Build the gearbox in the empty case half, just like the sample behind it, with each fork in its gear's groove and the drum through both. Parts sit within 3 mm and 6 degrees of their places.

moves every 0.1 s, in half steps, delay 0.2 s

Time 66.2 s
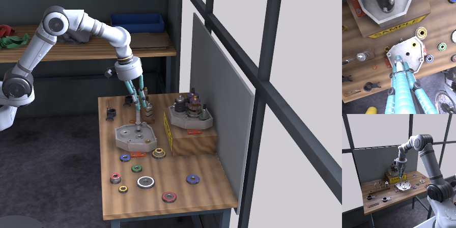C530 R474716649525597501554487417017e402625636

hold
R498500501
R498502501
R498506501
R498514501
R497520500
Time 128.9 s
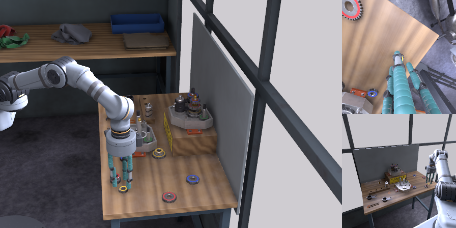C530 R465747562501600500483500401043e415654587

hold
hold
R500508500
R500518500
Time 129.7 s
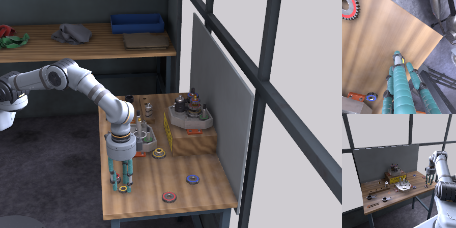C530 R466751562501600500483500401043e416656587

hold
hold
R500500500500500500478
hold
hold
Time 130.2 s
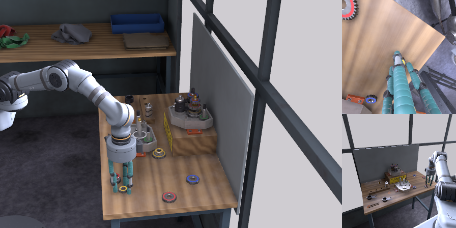C530 R466752562501600500483500401043e416656587

hold
hold
hold
R500496500500500500491
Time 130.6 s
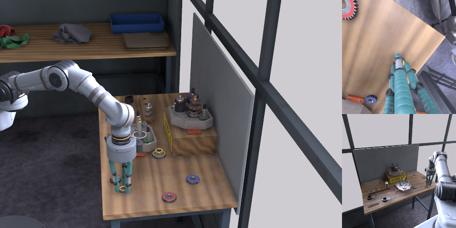C530 R466752562501600500483500401028e416656587

R500478503
R501456510
R503450540500502500500
R504454573
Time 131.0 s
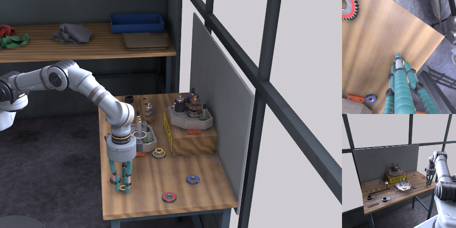C530 R466749562501600500483500401028e415653588

R508456596500502503500
R509458603
R506462603
R506462603501502502500
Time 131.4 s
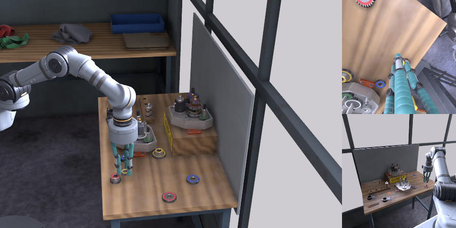C530 R467739579501600500482500402028e415644600

R506460603e493472556
R508460601500502500500e493476553
R506462600
R509462603
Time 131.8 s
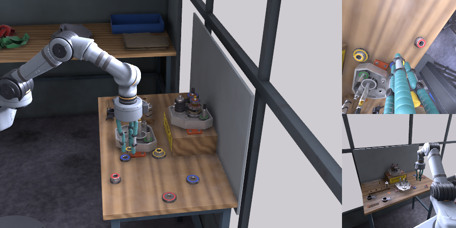C530 R469729604500600499480499402027e413637613

R509460603501502502500
R509460603
R508462604
R508462601500502500500
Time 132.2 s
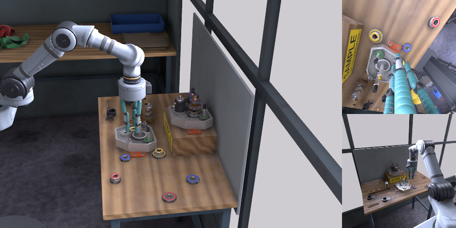C530 R471720626500600500479500402027e413634626

R507468591
R506478574
R503498547
R502516524
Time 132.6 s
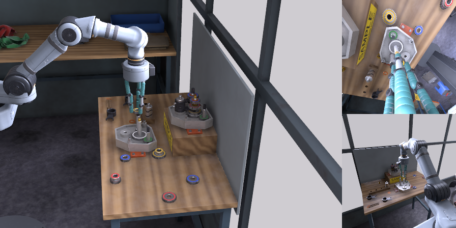C530 R472714645500600500478500402027e414635639

R502520509
R501512502502500499500
R500504500
hold
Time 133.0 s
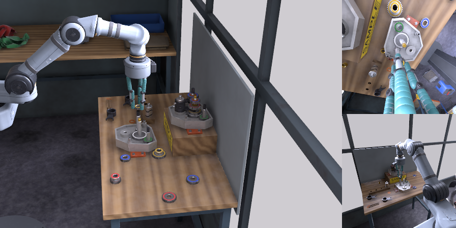C530 R473717650500600500478500402028e415636640

hold
hold
hold
R499502498500498500500
R499506498501496502500
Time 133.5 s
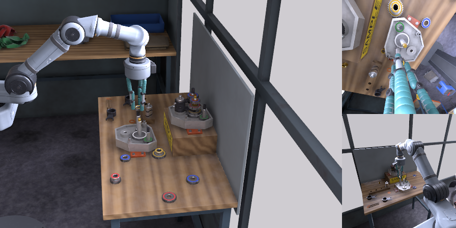C530 R473717649500600500478500402027e415636640

R500516500
R500524500
R500528500
R500528500
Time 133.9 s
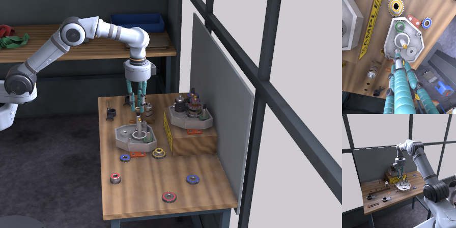C530 R473720649499600501480501402027e416636640

R500530500
R500536500
R500550500
R500560500
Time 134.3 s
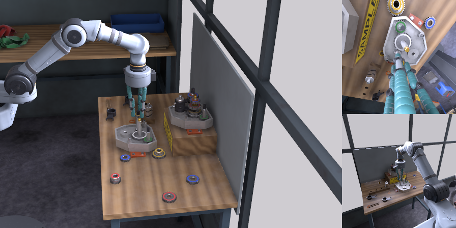C530 R473727649499600501480501402027e417638640

R500556500
R500544500
R500528500
R500514500
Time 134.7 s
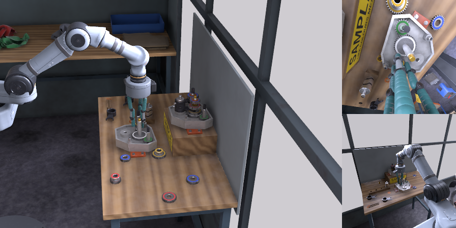C530 R473739649499600501480501402027e420642640

R500506500
hold
hold
R500502500500500500510
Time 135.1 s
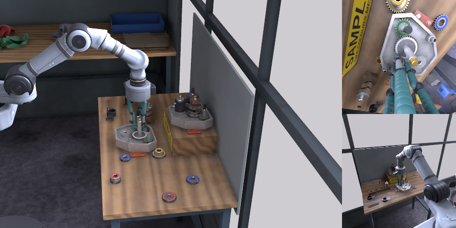C530 R473741649500600501480501402027e420642640

R500502500500500500509
hold
hold
R500488500
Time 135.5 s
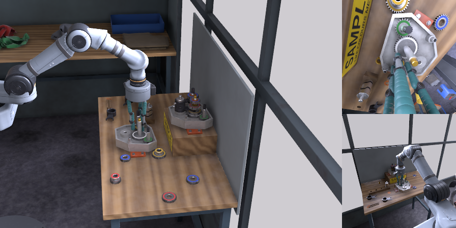C530 R473741649500600501480501402037e420642640

R500468500
R500442500
R500418500
R502408496
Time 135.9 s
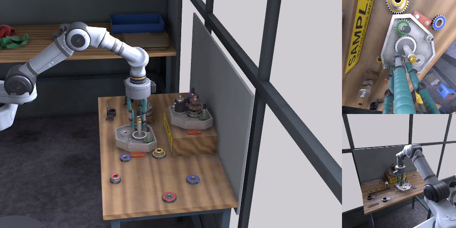C530 R473732649500600501480501402037e418640640

R508412488497500500500
R523434472496500498500
R539468451495500497500
R551500433495500494511
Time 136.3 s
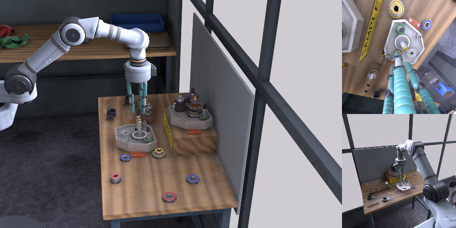C530 R476715645502600499480500402037e416637639

R558520424493502492500
R559530421492502491500
R560538422492500491500
R557548428493500492500
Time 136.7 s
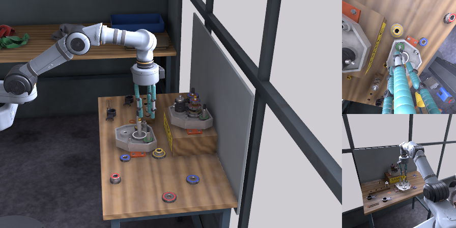C530 R486719631506600495479496402047e423646633

R549566440493500492500
R534574460495500494500
R520572477
R511560491
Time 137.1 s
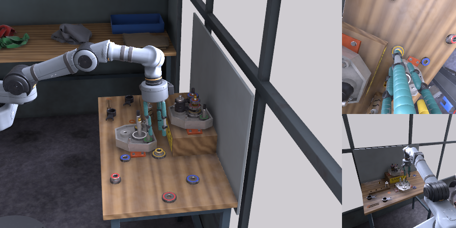C530 R496732618510599491479493403048e430659628

R506542498
R503524503
R501514502499500498500
R500506500
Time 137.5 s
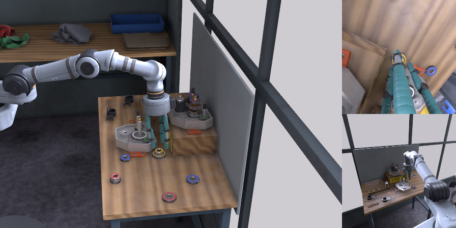C530 R497741617511599490479493403048e431662627

hold
hold
hold
hold
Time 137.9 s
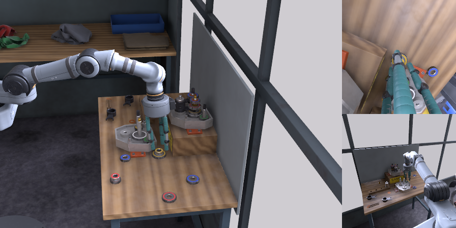C530 R497742617511599490478493403048e431662627

hold
R503512497
R503524497
R503526497
R503522497
R503514497
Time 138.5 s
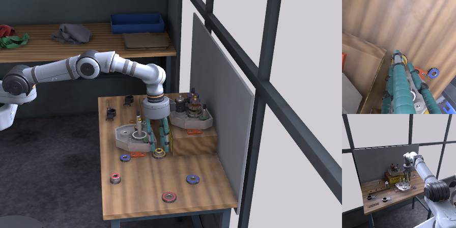C530 R498746617511599490478493403048e431664627

R502510499
hold
hold
hold
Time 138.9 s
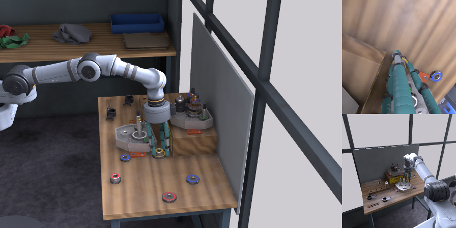C530 R498749616511599490478493403048e432666627

R500500500500500500481
hold
hold
hold
hold
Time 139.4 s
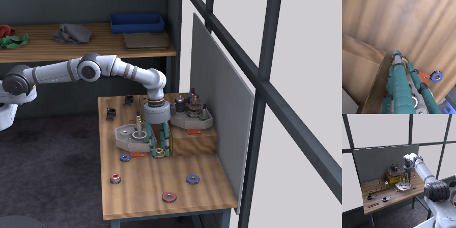C530 R498749616511599490478493403038e432666627

hold
hold
hold
R500488500
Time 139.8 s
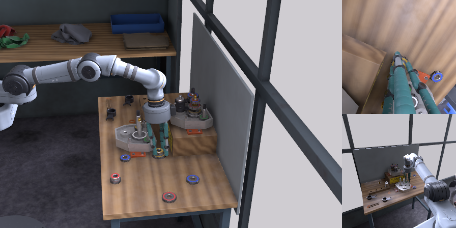C530 R498749616511599490478493403038e432666627

R500466500
R498438501
R493412501502502499500
R486400502502506499500
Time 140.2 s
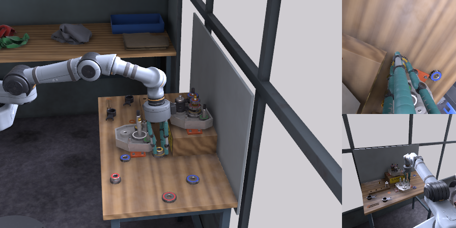C530 R498742616511599490478493403038e431663627

R473398502501512502500
R464404507501516502500
R455410515502522499500
R447422527500528500500
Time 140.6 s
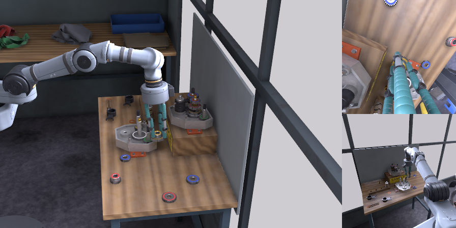C530 R494723617511599490473494404038e426651627

R444438545501532502500
R449462557500534503500
R454484563498534504500e472470538
R460508558498530504500
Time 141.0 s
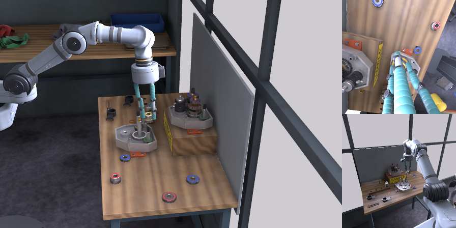C530 R482707625510599489450495413038e417637634

R471530543500522503500
R482540528501514502500
R490536513
R497524503500502500500
